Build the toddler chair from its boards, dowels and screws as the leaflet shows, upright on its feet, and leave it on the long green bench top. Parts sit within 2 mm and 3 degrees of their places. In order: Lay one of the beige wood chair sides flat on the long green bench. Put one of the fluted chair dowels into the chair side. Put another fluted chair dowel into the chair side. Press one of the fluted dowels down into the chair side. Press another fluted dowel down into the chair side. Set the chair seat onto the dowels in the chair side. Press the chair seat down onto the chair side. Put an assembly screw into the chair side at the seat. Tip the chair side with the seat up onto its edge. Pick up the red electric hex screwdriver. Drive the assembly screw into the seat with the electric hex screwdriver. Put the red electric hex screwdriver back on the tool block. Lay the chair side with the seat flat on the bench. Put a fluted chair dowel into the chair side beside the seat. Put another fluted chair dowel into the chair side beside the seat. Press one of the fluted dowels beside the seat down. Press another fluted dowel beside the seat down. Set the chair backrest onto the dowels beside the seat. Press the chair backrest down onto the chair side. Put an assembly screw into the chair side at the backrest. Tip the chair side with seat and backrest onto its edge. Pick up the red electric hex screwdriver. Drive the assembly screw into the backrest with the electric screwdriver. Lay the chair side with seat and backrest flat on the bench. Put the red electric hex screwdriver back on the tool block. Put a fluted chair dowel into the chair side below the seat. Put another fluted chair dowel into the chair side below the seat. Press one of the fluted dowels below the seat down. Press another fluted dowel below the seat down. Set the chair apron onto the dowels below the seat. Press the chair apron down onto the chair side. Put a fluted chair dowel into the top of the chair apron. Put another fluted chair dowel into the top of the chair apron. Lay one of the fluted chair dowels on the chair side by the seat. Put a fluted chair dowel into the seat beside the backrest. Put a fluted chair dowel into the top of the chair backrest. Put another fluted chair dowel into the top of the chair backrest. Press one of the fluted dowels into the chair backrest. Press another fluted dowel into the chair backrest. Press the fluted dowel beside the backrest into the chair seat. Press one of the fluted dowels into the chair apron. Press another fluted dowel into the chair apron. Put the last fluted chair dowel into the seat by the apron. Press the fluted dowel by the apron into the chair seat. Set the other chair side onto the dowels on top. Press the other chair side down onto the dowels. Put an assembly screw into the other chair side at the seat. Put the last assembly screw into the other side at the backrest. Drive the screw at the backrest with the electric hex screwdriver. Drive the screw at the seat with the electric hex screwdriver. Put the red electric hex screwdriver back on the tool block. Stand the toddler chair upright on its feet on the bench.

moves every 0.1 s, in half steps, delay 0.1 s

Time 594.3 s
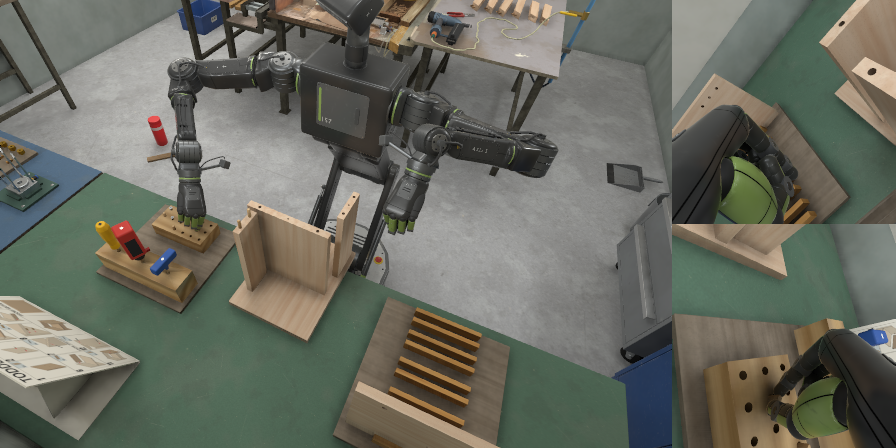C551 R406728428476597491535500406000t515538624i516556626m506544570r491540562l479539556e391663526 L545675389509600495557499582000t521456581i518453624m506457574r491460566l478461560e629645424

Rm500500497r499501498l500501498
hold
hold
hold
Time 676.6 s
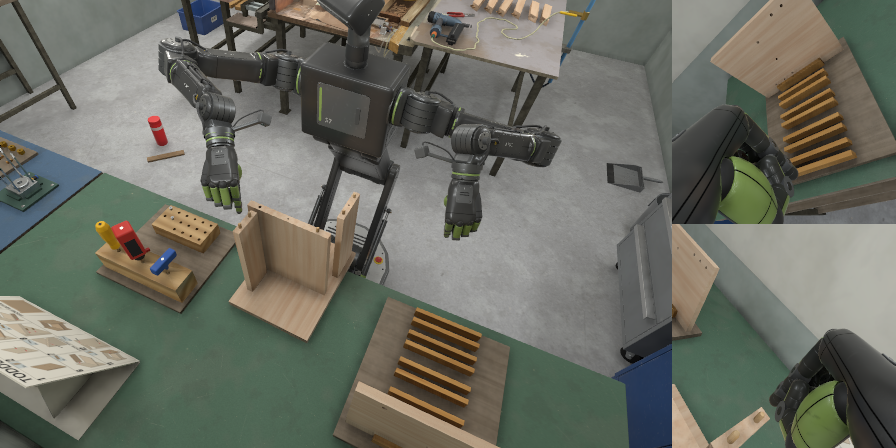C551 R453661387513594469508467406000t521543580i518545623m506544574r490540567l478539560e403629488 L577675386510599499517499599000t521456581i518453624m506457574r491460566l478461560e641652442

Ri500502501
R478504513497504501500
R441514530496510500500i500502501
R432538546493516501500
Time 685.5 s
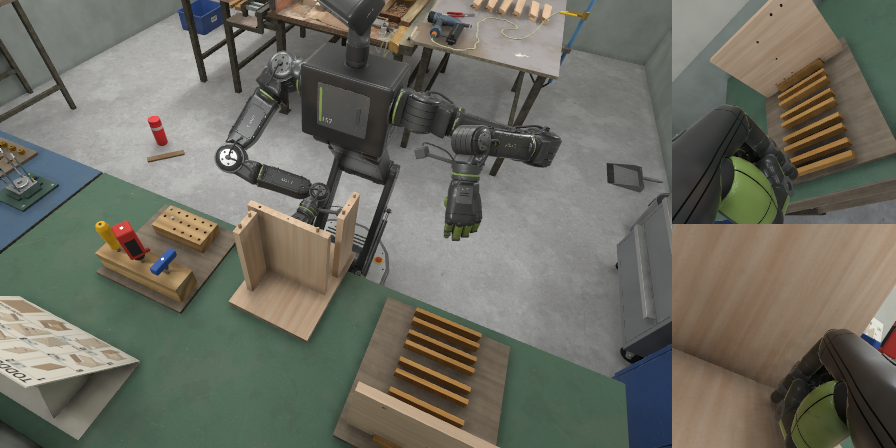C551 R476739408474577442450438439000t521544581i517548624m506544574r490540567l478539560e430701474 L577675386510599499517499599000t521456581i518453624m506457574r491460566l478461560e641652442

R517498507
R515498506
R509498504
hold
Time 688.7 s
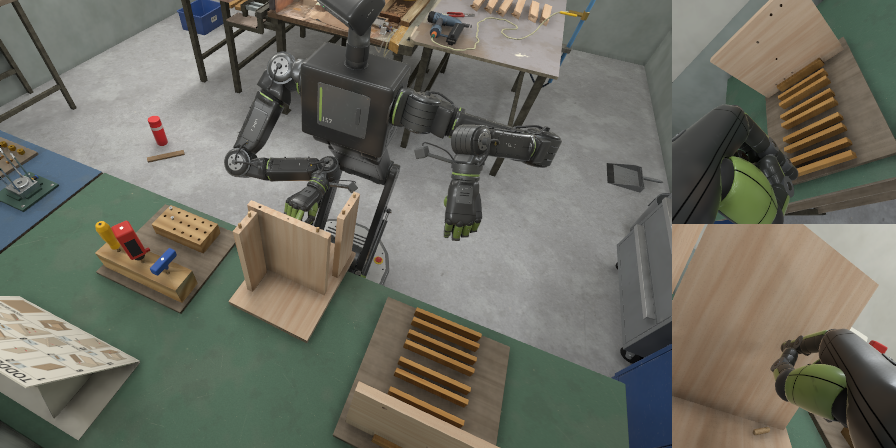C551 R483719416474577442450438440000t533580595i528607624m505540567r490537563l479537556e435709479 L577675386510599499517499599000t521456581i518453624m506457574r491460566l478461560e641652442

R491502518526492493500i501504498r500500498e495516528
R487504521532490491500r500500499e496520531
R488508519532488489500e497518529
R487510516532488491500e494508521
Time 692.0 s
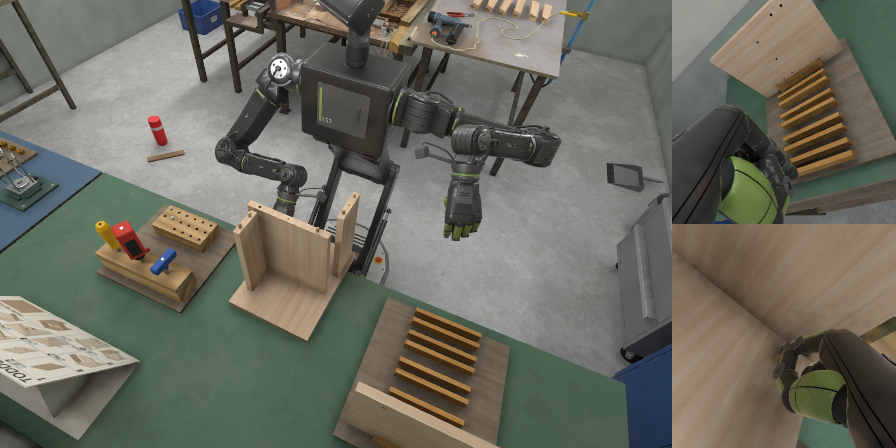C551 R471740422498600496461495408000t533578594i528606624m505540564r490538559l479537555e425711494 L577675386510599499517499599000t521456581i518453624m506457574r491460566l478461560e641652442

hold
hold
R494500500
R489500500
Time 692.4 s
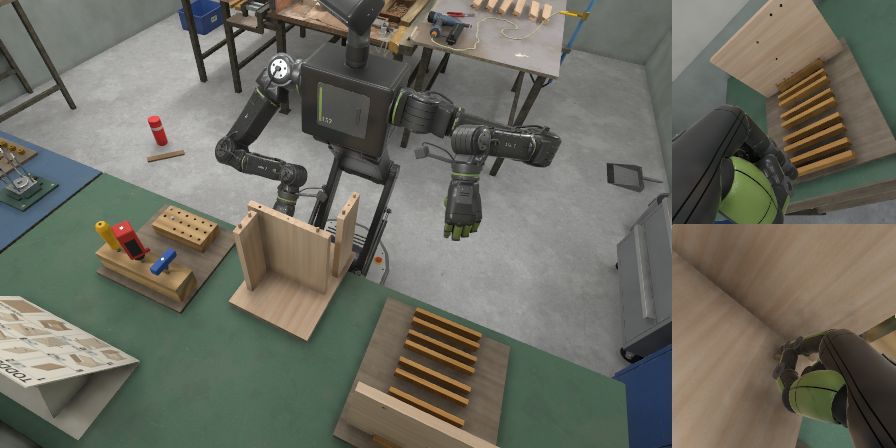C551 R471740422498600496461495408000t533578594i528606624m505540564r490538559l479537555e424712494 L577675386510599499517499599000t521456581i518453624m506457574r491460566l478461560e641652442

R491498505
R499498513
R502498516
R503498514
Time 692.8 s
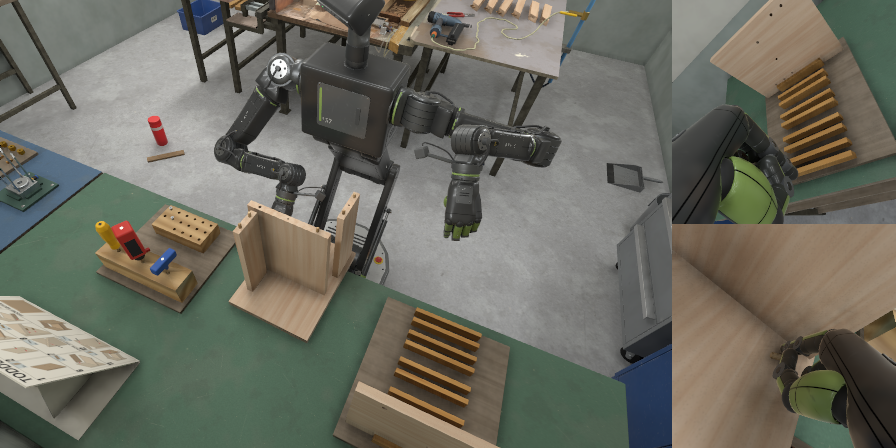C551 R470740423498600496461495408000t533578594i528606624m505540564r490538559l479537555e424711495 L577675386510599499517499599000t521456581i518453624m506457574r491460566l478461560e641652442

R501498509
hold
hold
hold
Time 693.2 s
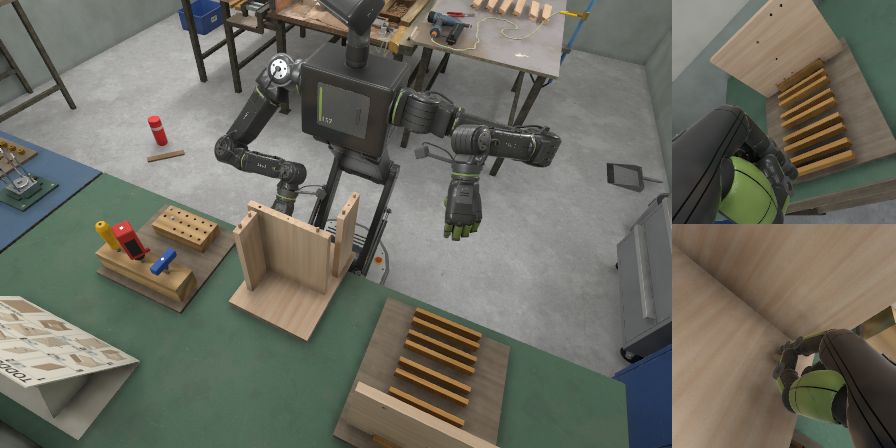C551 R471740424498600496461495408000t533578594i528606624m505540564r490538559l479537555e424712496 L577675386510599499517499599000t521456581i518453624m506457574r491460566l478461560e641652442

hold
R498498506
R496498509
R497498514
R500498515e494496504
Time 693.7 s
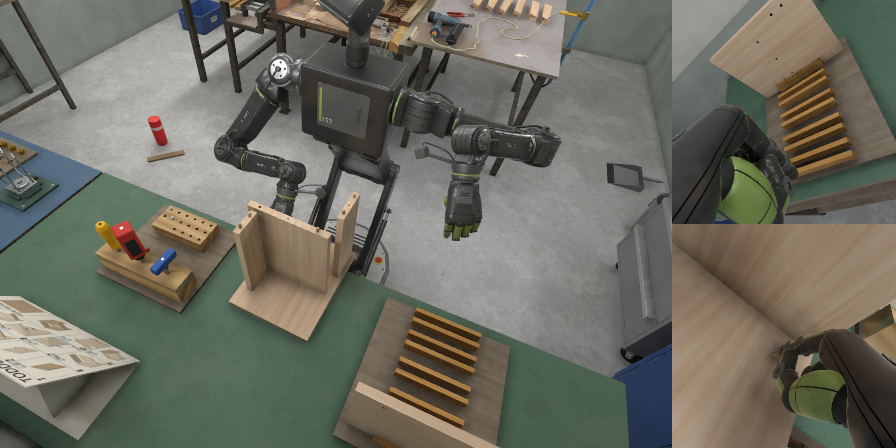C551 R470740425498600496461495408000t533578594i528606624m505540564r490538559l479537555e423712497 L577675386510599499517499599000t521456581i518453624m506457574r491460566l478461560e641652442

R503498514
R502498512
R499500508
hold
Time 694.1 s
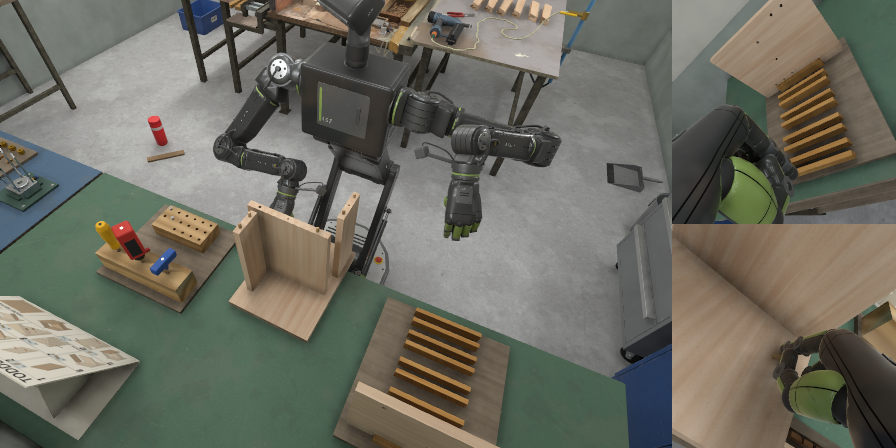C551 R471740428498600496461495408000t533578594i528606624m505540564r490538559l479537555e422711498 L577675386510599499517499599000t521456581i518453624m506457574r491460566l478461560e641652442

hold
hold
hold
R501498509
R501498513
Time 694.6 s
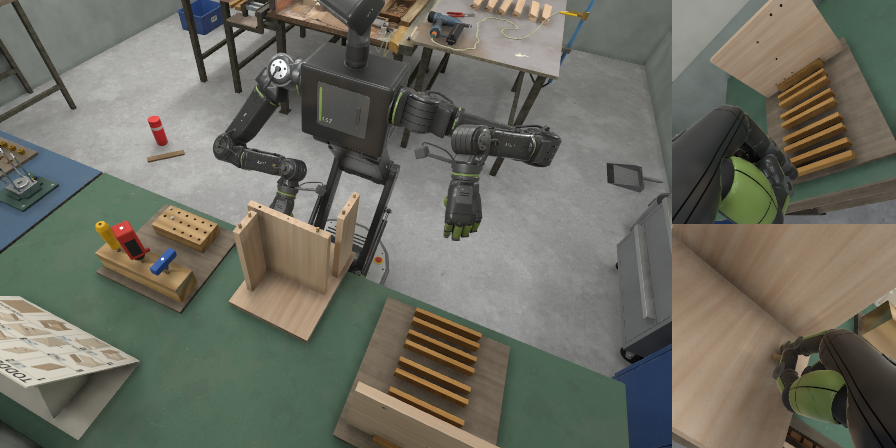C551 R471740428498600496461495408000t533578594i528606624m505540564r490538559l479537555e422711498 L577675386510599499517499599000t521456581i518453624m506457574r491460566l478461560e641652442

R500498515
R500496515
R501488507
R504476500
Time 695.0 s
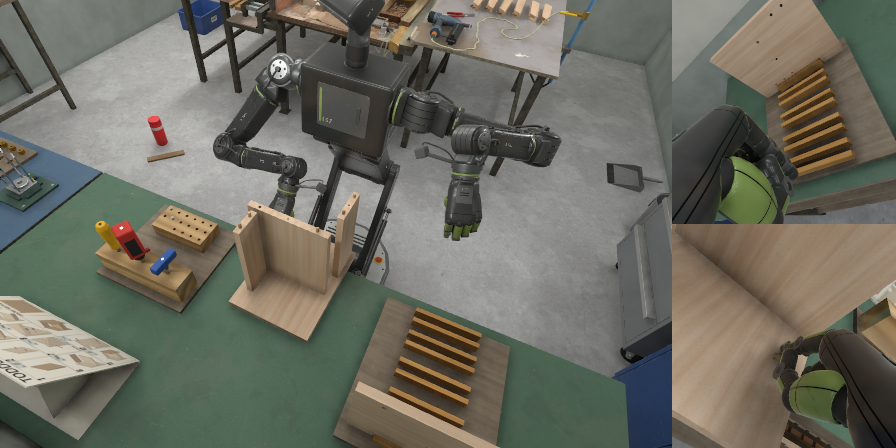C551 R471740430498600496461495408000t533578594i528606624m505540564r490538559l479537555e422712500 L577675386510599499517499599000t521456581i518453624m506457574r491460566l478461560e641652442

R511458500
R515450506
R509466504
R503486503
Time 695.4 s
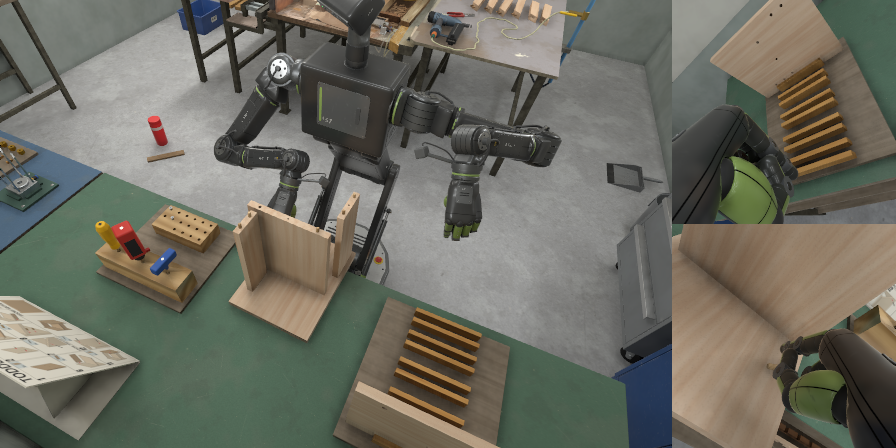C551 R473733431498600496461495408000t533578594i528606624m505540564r490538559l479537555e424711496 L577675386510599499517499599000t521456581i518453624m506457574r491460566l478461560e641652442

hold
R499500502
hold
Rt500494508i499503498m500500501
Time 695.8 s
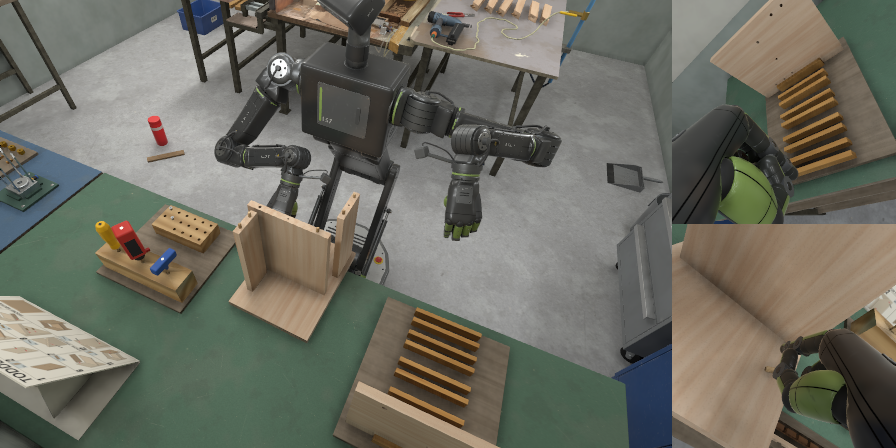C551 R474731431498600496461495408000t533578594i528606624m505540564r490538559l479537555e424711495 L577675386510599499517499599000t521456581i518453624m506457574r491460566l478461560e641652442

R499498502t497472524i494502499m500501504r500500501
Rt490442531i490501500m501502507r500500502l500501501
Rt487426521i491500500m501501507r500501505l501500501
Rt485438505i493500500m501501505l500501504
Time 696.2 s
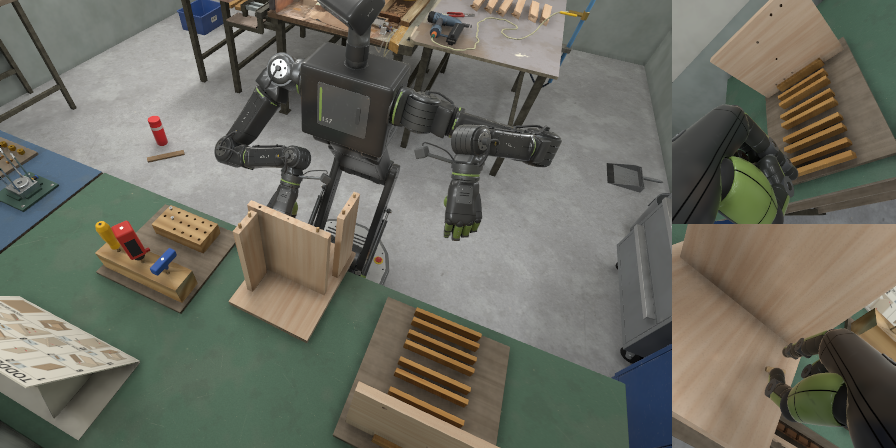C551 R474731431498600496461495408008t530550619i522606624m506541568r490538560l479537555e424711495 L577675386510599499517499599000t521456581i518453624m506457574r491460566l478461560e641652442

Rt491464496m500502504l500501503
hold
Rr500502502l500501502
hold
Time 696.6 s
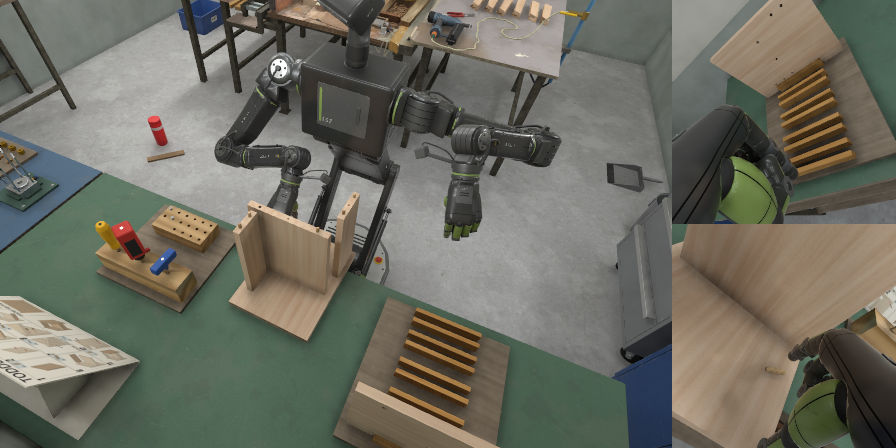C551 R474731431498600496461495408070t516489624i515605624m506543574r490539564l478538558e424711494 L577675386510599499517499599000t521456581i518453624m506457574r491460566l478461560e641652442

Rr500501501
Rr500500501
hold
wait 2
R490508481500486494500t499512502i500486502
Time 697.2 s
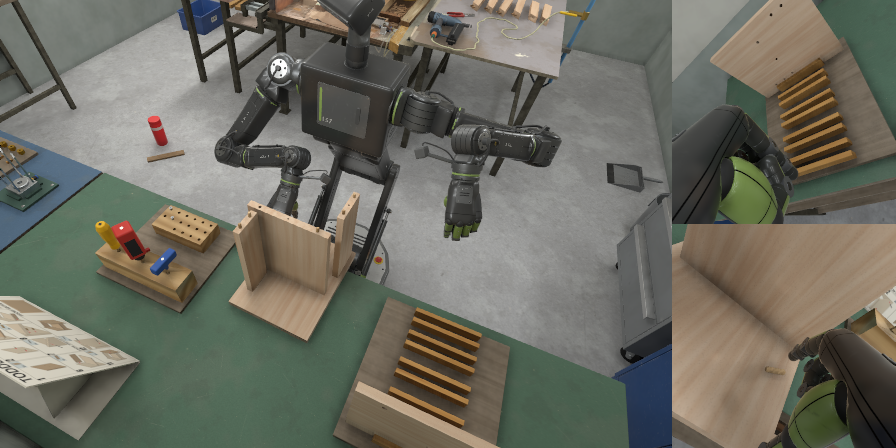C551 R474731431498600496461495408072t516488623i515605624m506544574r491540566l478539560e424711494 L577675386510599499517499599000t521456581i518453624m506457574r491460566l478461560e641652442

R484518459503472488500t500516501i500482498
R478524448504466484500t500514499i500485495e460472514
R479520451502468486500t500509494i501486483e466472510
R486510471499480491500t500510487i501489485
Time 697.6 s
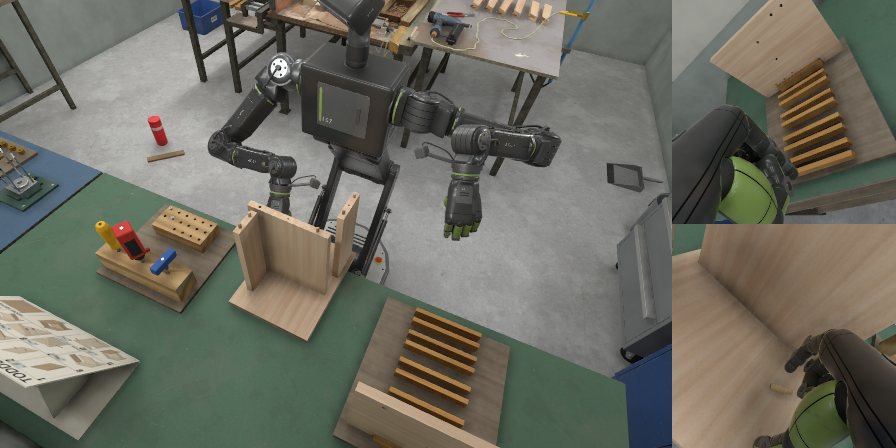C551 R471735422507600499479501402045t515504624i515586620m506544574r491540566l478539560e419708497 L577675386510599499517499599000t521456581i518453624m506457574r491460566l478461560e641652442

Rt500510484i501490490
Rt501511488i501491498
R499498502498500499500t501512494i501489500
R497498501t501510498i500495500
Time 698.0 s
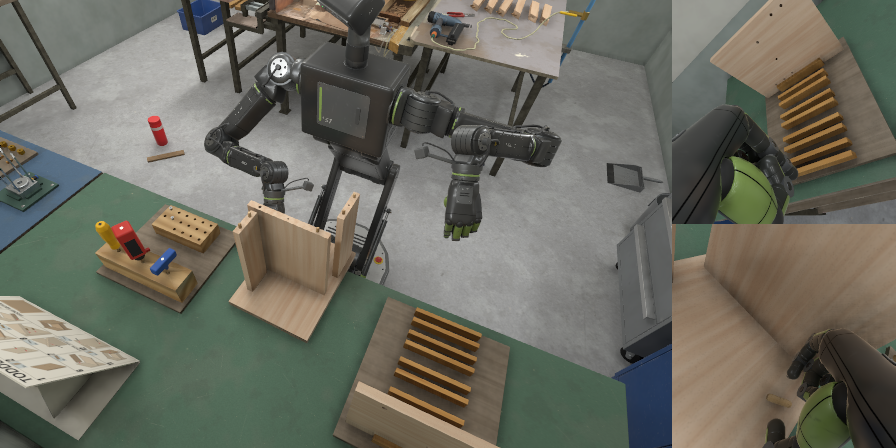C551 R470736420510600499485501401024t516518607i517571608m506544574r491540566l478539560e416706497 L577675386510599499517499599000t521456581i518453624m506457574r491460566l478461560e641652442

Rt501510500i501495500
Rt500503500i500499499
Rt500496500i501495499m500500499r500500499l501500498
Rt500498499i500499500m500500501r499500500l501500500
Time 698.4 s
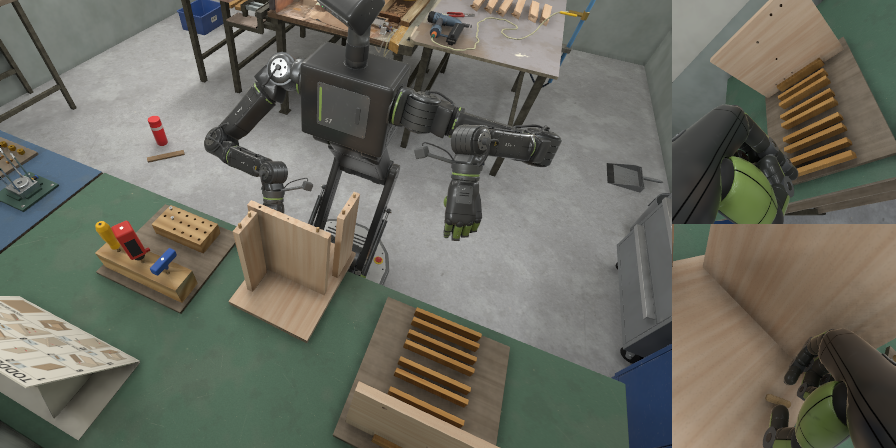C551 R470736420510599499485501401011t517528607i518565608m506544574r491540566l478539560e416706498 L577675386510599499517499599000t521456581i518453624m506457574r491460566l478461560e641652442

Rt501503500m500500501
hold
Rt500501500
Rt500501499i501497499m500500498r500500499l500500499
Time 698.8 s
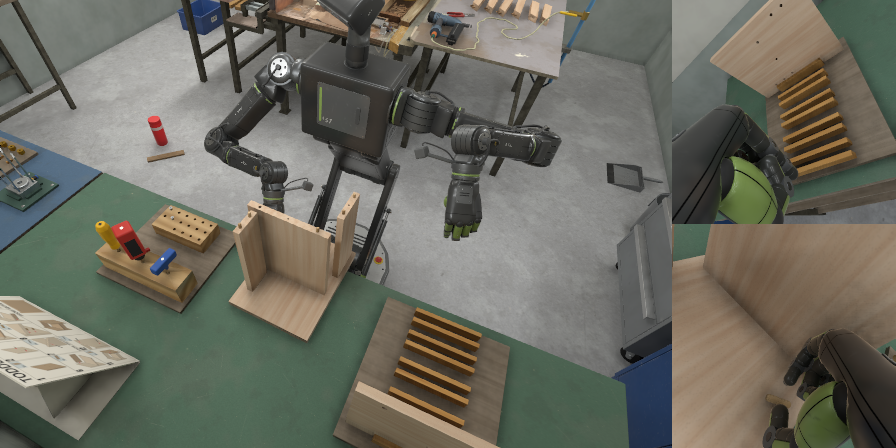C551 R470736420510599499485500401010t517529606i518563607m506543574r490540566l479539559e416706498 L577675386510599499517499599000t521456581i518453624m506457574r491460566l478461560e641652442

Rt500501500i500499500m500500499r501500500l500500499
Rt500502499i500498499r500500499
Rt500501500i499501500m500500501r500500501l500500501
hold
Ri500501501
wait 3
R499500502
R499510502
R499520504
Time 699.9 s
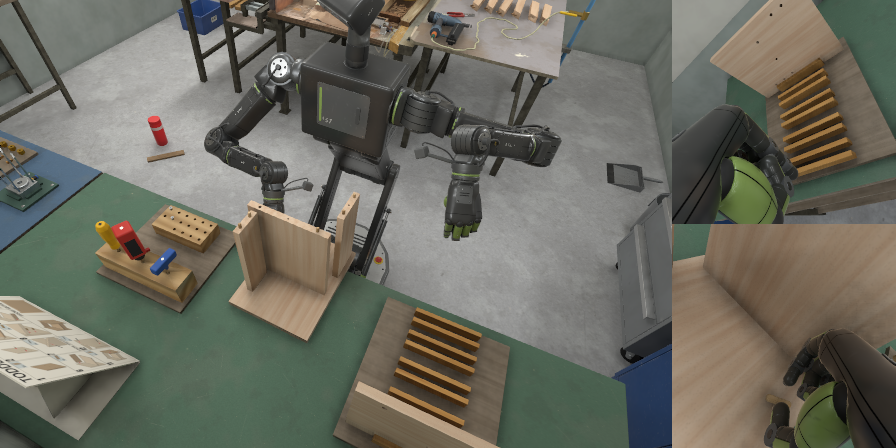C551 R470737419510599499485500401009t517530606i518564608m506543574r490540567l478539560e416706498 L577675386510599499517499599000t521456581i518453624m506457574r491460566l478461560e641652442

R499514504
hold
hold
R494506500500496500500
R488514497500494500500
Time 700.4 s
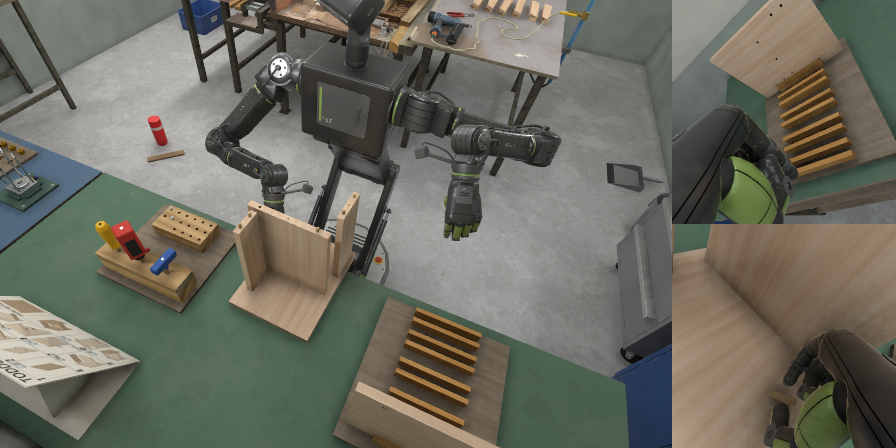C551 R470739420510599499485500401009t517530606i518564608m506543574r490540567l478539560e417706499 L577675386510599499517499599000t521456581i518453624m506457574r491460566l478461560e641652442

R486518498500494500500
R489516500500494500500
R494514500
R499510502
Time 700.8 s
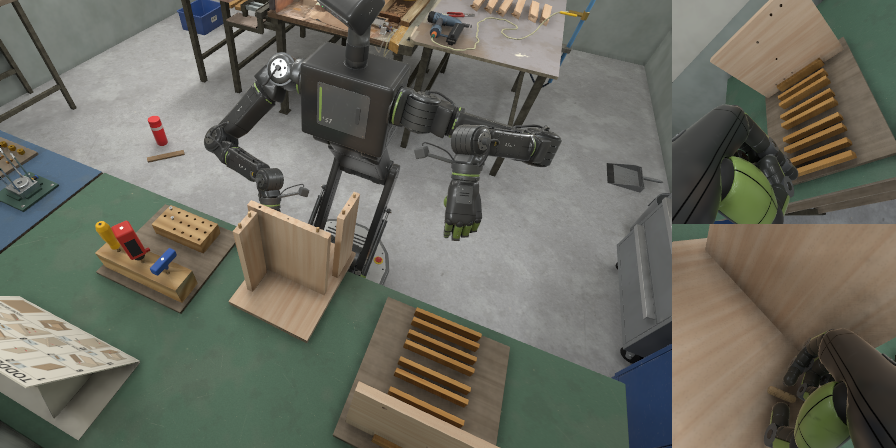C551 R468743419510599500489501401009t517530606i518564608m506543574r490540567l478539560e415706501 L577675386510599499517499599000t521456581i518453624m506457574r491460566l478461560e641652442

R501506503
hold
hold
Rt500504501i500495500
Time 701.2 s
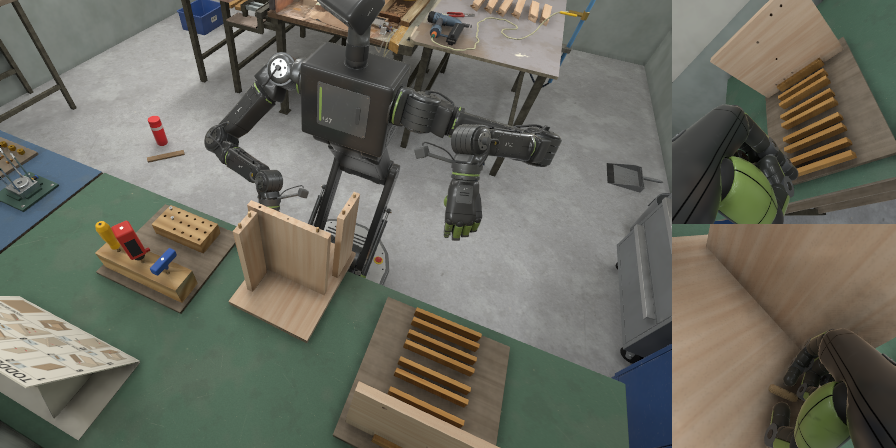C551 R468744419510599499490500401008t517530606i518564608m506543574r490540567l478539560e415706501 L577675386510599499517499599000t521456581i518453624m506457574r491460566l478461560e641652442

hold
Ri500495500
Rt501503500i501495500
R497504501i501495500
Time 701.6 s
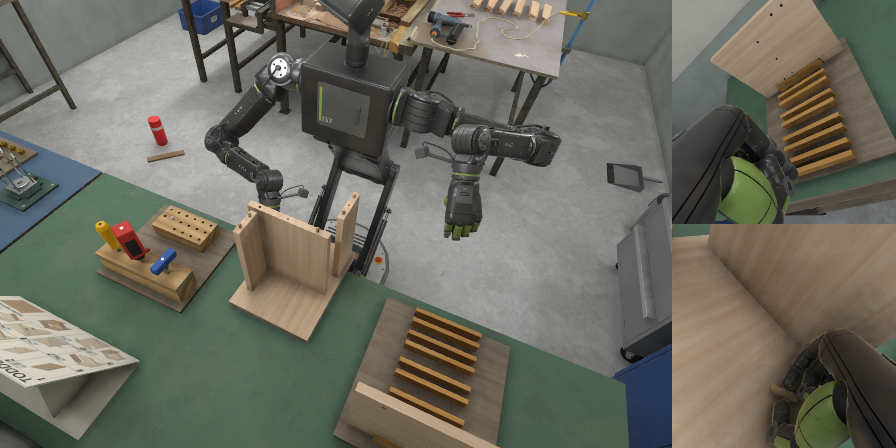C551 R468744419510599499490500401003t517533606i518559608m506543574r490540567l478539560e415706501 L577675386510599499517499599000t521456581i518453624m506457574r491460566l478461560e641652442

Rt500502500i500495500
Rt500502501i500496501
Rt500499500i499500500
Rt500501499i500498499m500500498r500501498l501500498
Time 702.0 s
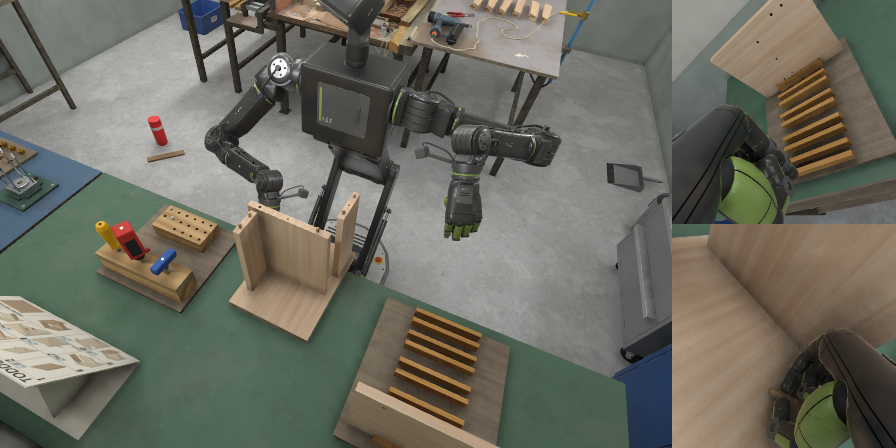C551 R468744419510599499490500401000t518535606i519554608m506543574r490540567l478539560e415706501 L577675386510599499517499599000t521456581i518453624m506457574r491460566l478461560e641652442

Rt501502498i501498498m500500497r500500497l501500497
Rt501503499i501497499m500500497r500500497
Rt500503499m500500497r500500497l501500497
Rm500500497r500500497
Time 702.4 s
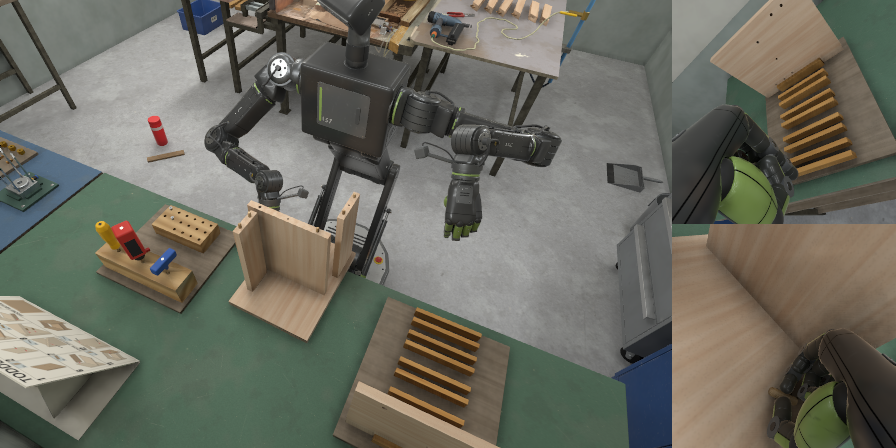C551 R468744419510599499490500401000t518536605i519554607m506543571r490540564l479539557e415706501 L577675386510599499517499599000t521456581i518453624m506457574r491460566l478461560e641652442

Ri500497499m500500497r500500497l500500498
Rm500500497r500500497l500500498
hold
Rt500503499m500500497r500501498l500501498
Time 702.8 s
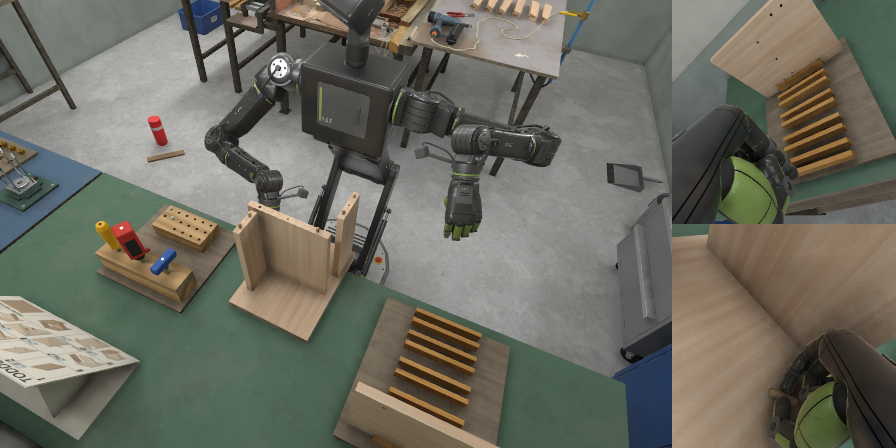C551 R468744419510599499490500401000t518536605i519554607m506544568r490540560l479539555e415706501 L577675386510599499517499599000t521456581i518453624m506457574r491460566l478461560e641652442

hold
hold
Rm500501499r500501499l500501499
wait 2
R499502504
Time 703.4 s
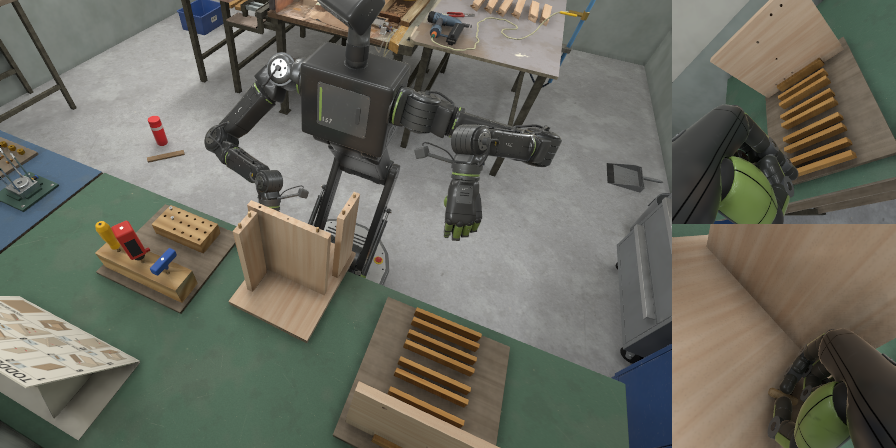C551 R468744419510599499490500401000t517536605i519554607m507544564r490541558l478541552e415706501 L577675386510599499517499599000t521456581i518453624m506457574r491460566l478461560e641652442

R499496504
R499490504
R499484502
R499482502
R499482502
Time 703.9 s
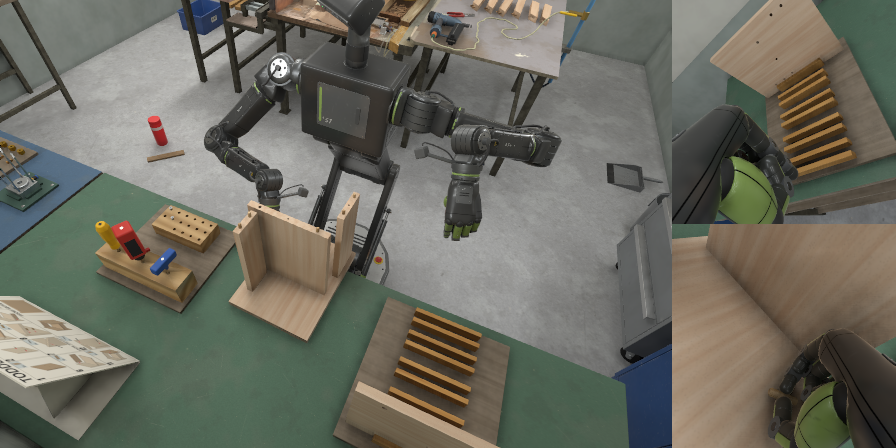C551 R468743419510599500490501401000t517536605i519554607m507544564r490541558l478541552e415706501 L577675386510599499517499599000t521456581i518453624m506457574r491460566l478461560e641652442

R499482502
R500478504
R503474508
R503472510
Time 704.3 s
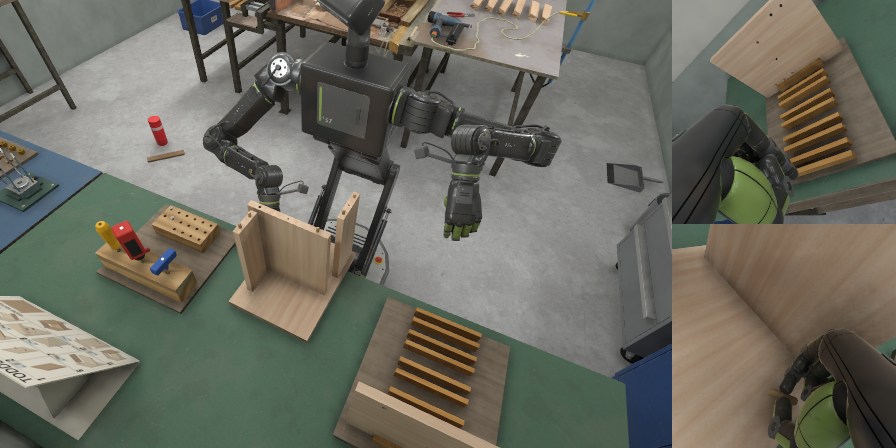C551 R468739419510599500490501401000t517536605i519554607m507544564r490541558l478541552e415705500 L577675386510599499517499599000t521456581i518453624m506457574r491460566l478461560e641652442

R503472510
R501482507
hold
hold
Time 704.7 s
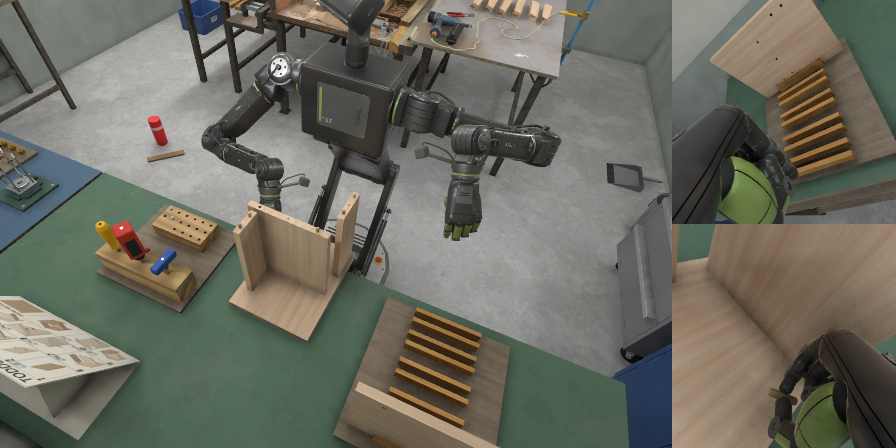C551 R469734420510599499490501401000t517536605i519554607m507544564r490541558l478541552e414704499 L577675386510599499517499599000t521456581i518453624m506457574r491460566l478461560e641652442

R467488506497492512500
R438480510494486526500
R425476511494484532500e457456521
R426478511495482535500
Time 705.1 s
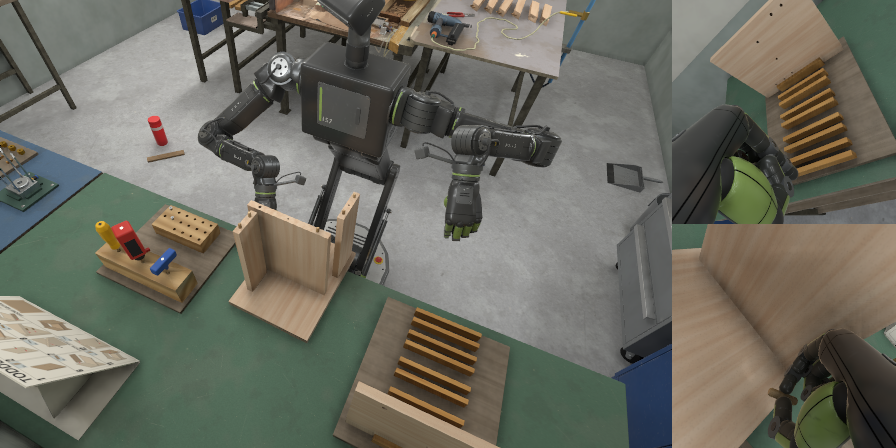C551 R462732421501600498495498400000t517536605i519554607m507544564r490541558l478541552e410700501 L577675385510599499517499599000t521456581i518453624m506457574r491460566l478461560e641652442

R426476511495482535500
R426476511494482532500
R426478511494484532500
R426480511493484534500
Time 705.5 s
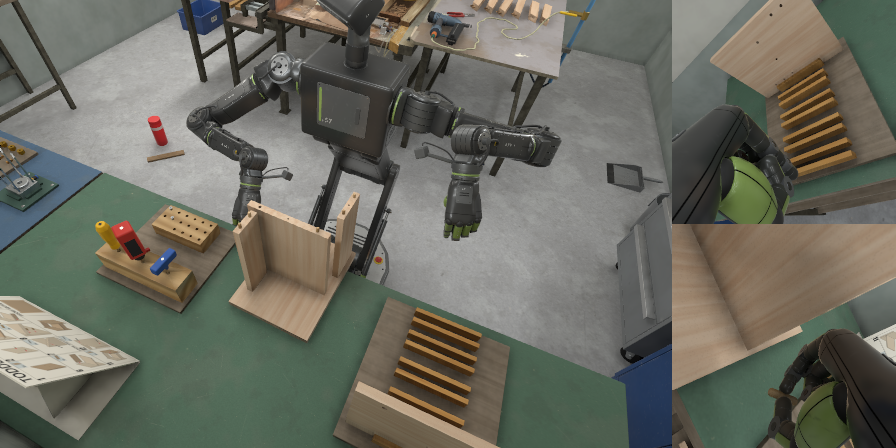C551 R445727423477597492509494401000t517536605i519554607m507544564r490541558l478541552e402691507 L577675386510599499517499599000t521456581i518453624m506457574r491460566l478461560e641652442

R426480511493482534500
R426480513494482532500
R426478513494484532500
R424480513493484534500
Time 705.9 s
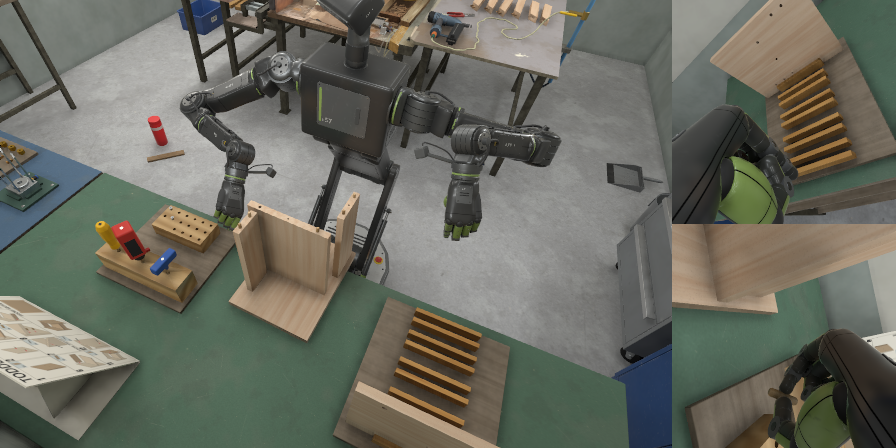C551 R428722425456588484524494403000t517536605i519554607m507544564r490541558l478541552e397684516 L577675386510599499517499599000t521456581i518453624m506457574r491460566l478461560e641652442

R425482511493484534500
R427488510495484533500
R432502503494484530500
R439518495496486526500
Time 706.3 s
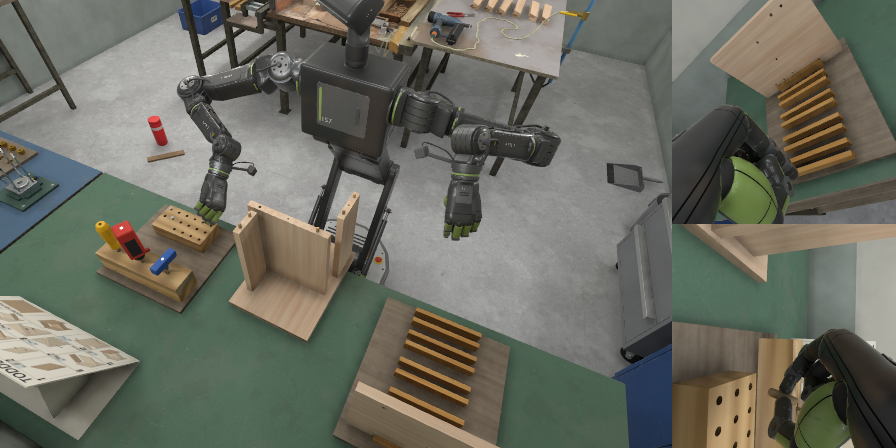C551 R411718426438574473537497407000t517536605i519554607m507544564r490541558l478541552e394677527 L577675386510599499517499599000t521456581i518453624m506457574r491460566l478461560e641652442

R464538494498490516500
R487546499
R501532503
hold
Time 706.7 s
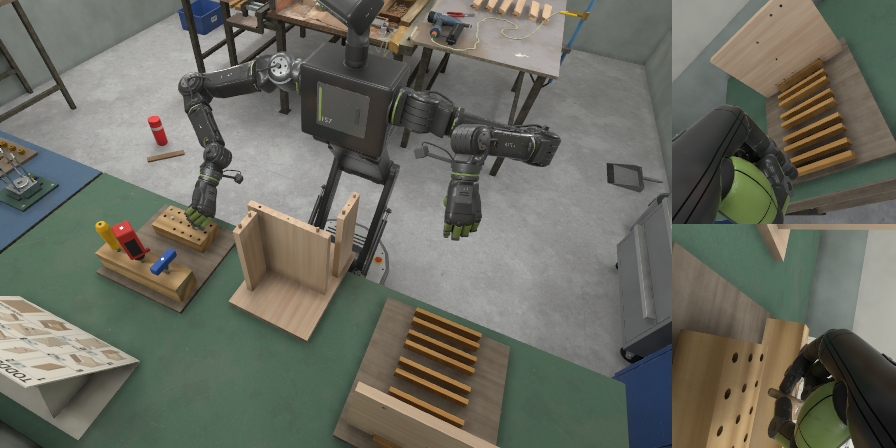C551 R402725425431565467544501410000t517536605i519554608m507544564r490541558l478541552e395677530 L577675386510599499517499599000t521456581i518453624m506457574r491460566l478461560e641652442

Rt501503499i500496498r499501499
R500498500
R500500500 L499498502
R497506501
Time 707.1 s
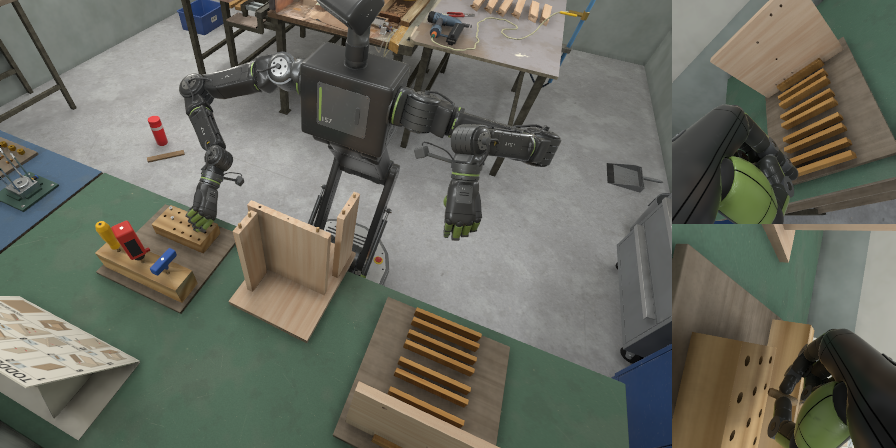C551 R403726425431565467544501410000t518536605i519553608m507544564r490542557l478541552e395678530 L577675386510599499517499599000t521456581i518453624m506457574r491460566l478461560e641652442

R496512505
R497514503e499500502
R499512504e499498497
R499508502
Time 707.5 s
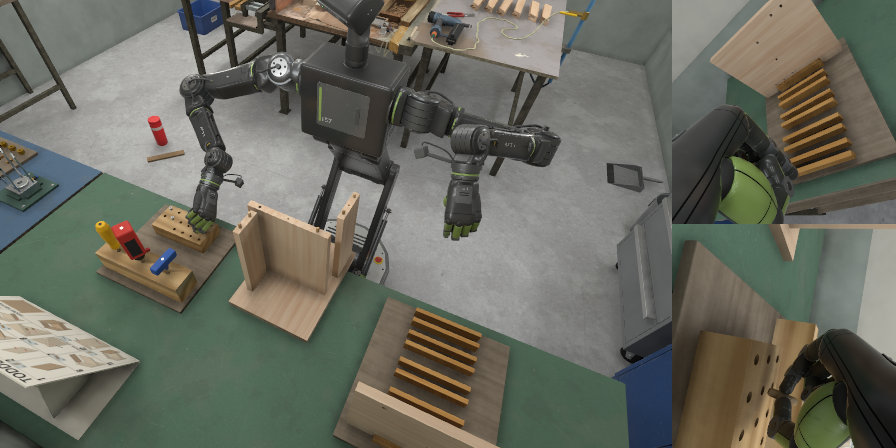C551 R402729426431565467544501410000t518536606i519553608m507544564r490542557l478541552e395678530 L577675386510599499517499599000t521456581i518453624m506457574r491460566l478461560e641652442

R499506502
hold
hold
hold
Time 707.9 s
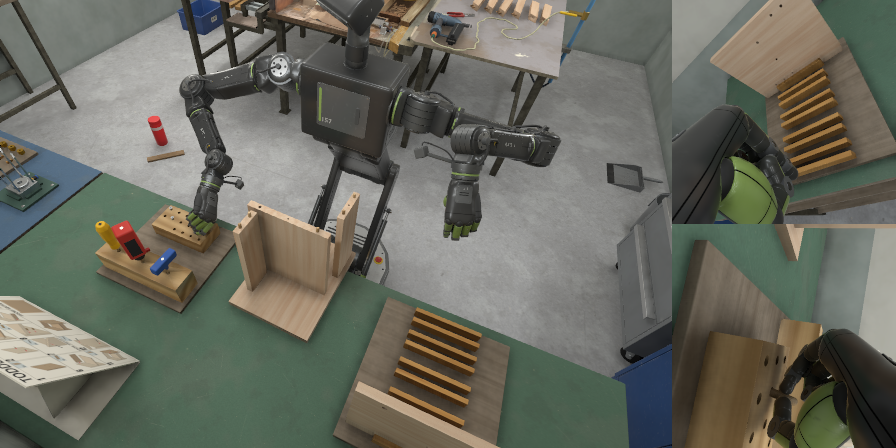C551 R402730426431565467544501410000t518536606i519553608m507544564r490542557l478541552e395679530 L577675386510599499517499599000t521456581i518453624m506457574r491460566l478461560e641652442

R504498501
R505498504
R505496504
R504496506
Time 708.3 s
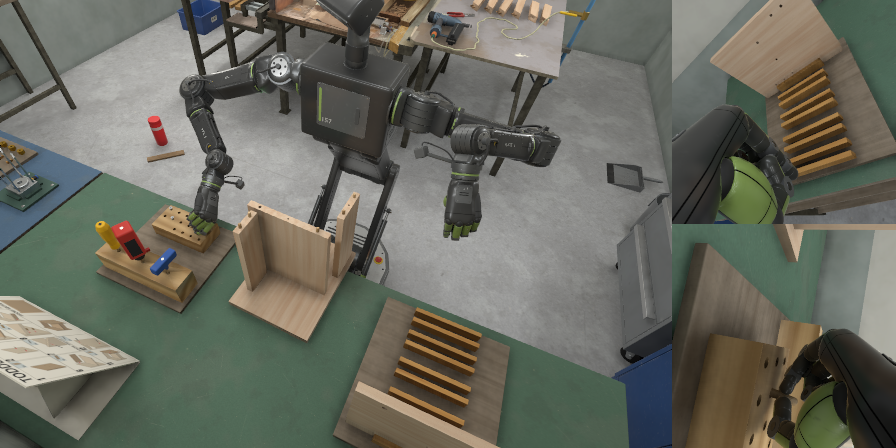C551 R402730426431565467544500410000t518536606i519553608m507544564r490542557l478541552e395679530 L577675386510599499517499599000t521456581i518453624m506457574r491460566l478461560e641652442

R506498507
R506502507
R503504503
R501506503
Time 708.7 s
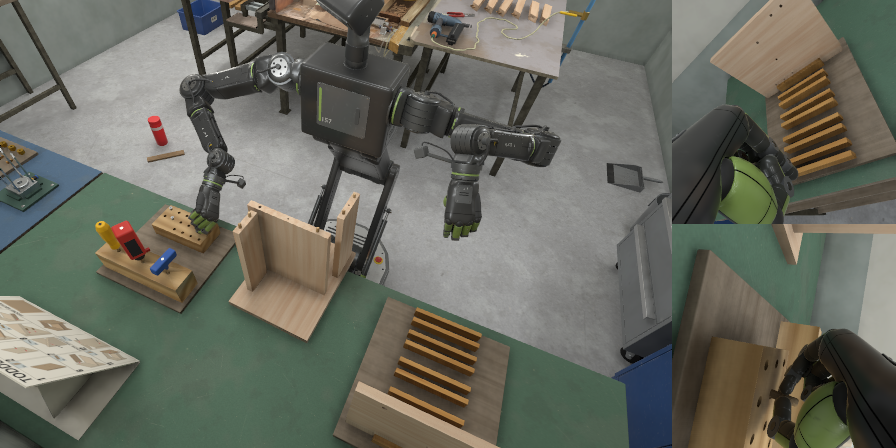C551 R403730427431565467544500410000t518536606i519553608m507544564r490542557l478541552e395679530 L577675386510599499517499599000t521456581i518453624m506457574r491460566l478461560e641652442

hold
hold
hold
Rt500502500i500498499
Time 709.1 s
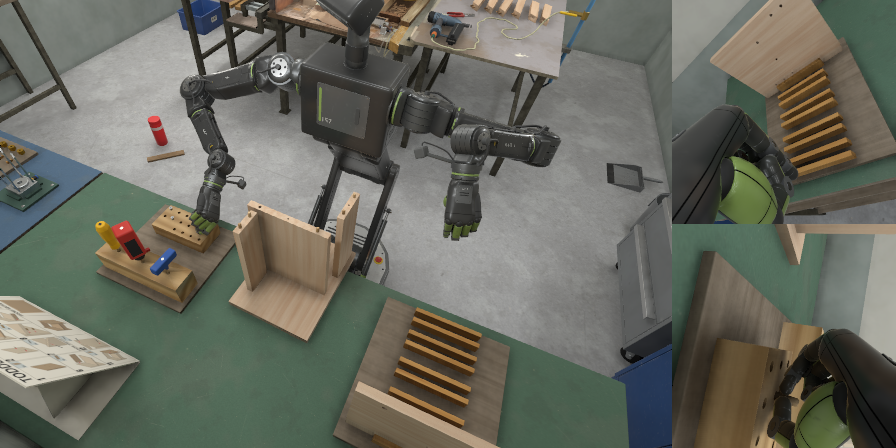C551 R403731427431565467543501410000t518536606i519553608m507544564r490542557l478541552e395679530 L577675386510599499517499599000t521456581i518453624m506457574r491460566l478461560e641652442

Rt500499500i500499500
Rt500498500i500502500
Rt500495500i499505500
Rt500493501i499510499m500500502r500500502l500500502
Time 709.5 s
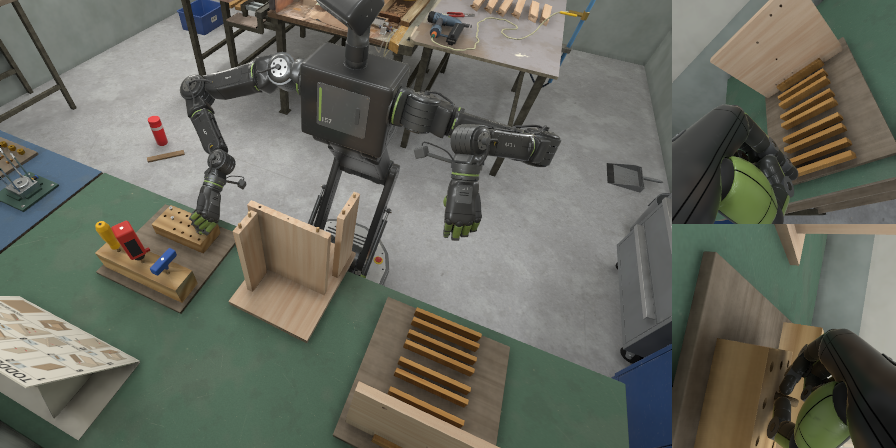C551 R404731427431565467544501410000t518535606i519554608m507544564r490542557l478541552e395679530 L577675386510599499517499599000t521456581i518453624m506457574r491460566l478461560e641652442

Rt500497500i499508500m500498504
Rt500499500m500500506r500498506l501498505
Rm500500506r500499504
Ri500501500m500500505r500501504l500500503
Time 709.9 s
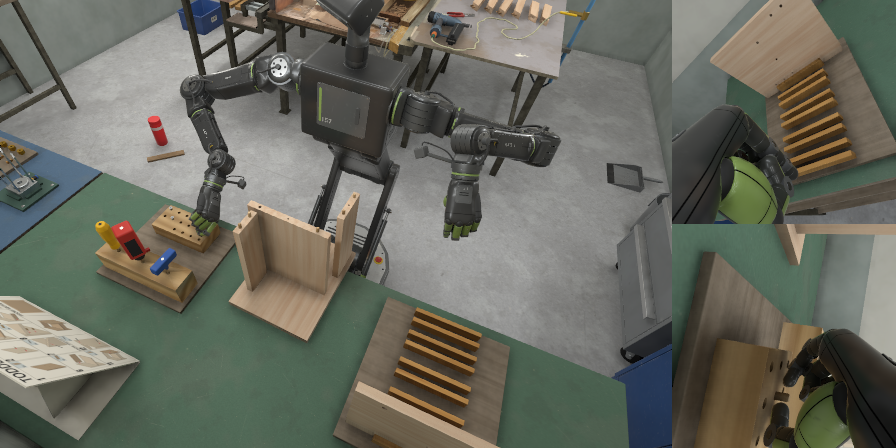C551 R404731427431565467544501410008t518530606i518563608m507543568r490541560l478540555e395679530 L577675386510599499517499599000t521456581i518453624m506457574r491460566l478461560e641652442

Rm500500504r500500502l500500502
Rr500499503l500500502
hold
R500488500
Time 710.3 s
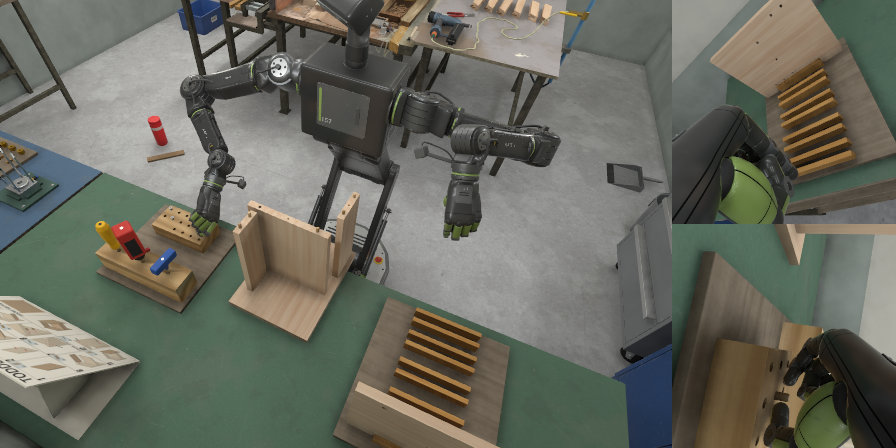C551 R404731427431565467544501410009t518530606i518564608m507544574r490541565l478539559e395679530 L577675386510599499517499599000t521456581i518453624m506457574r491460566l478461560e641652442

R500466500
R499450502
R499446502
R499458502
